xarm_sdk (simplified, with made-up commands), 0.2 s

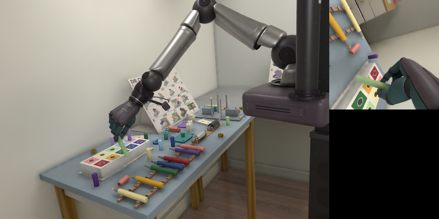R 438 486 118, 46 21 -86, -36 93 3, 4, tips 15 33 124, 16 59 126, 7 45 63, -10 43 56, -22 41 51. Base. Camera -356 853 420, 78 -58 -25, -61 -78 -11
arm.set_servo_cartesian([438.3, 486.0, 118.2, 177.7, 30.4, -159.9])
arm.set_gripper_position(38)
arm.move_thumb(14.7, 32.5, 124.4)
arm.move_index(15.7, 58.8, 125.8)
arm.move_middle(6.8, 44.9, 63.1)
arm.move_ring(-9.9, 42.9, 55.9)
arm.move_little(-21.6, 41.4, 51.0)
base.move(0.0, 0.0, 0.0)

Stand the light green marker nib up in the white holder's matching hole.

arm.set_servo_cartesian([474.5, 476.7, 130.2, 178.1, 42.3, -159.1])
arm.set_gripper_position(0)
arm.move_thumb(15.6, 42.7, 121.8)
arm.move_index(17.3, 47.0, 121.9)
arm.move_middle(6.7, 44.8, 63.0)
arm.move_ring(-10.0, 43.2, 55.6)
arm.move_little(-20.9, 40.6, 51.8)
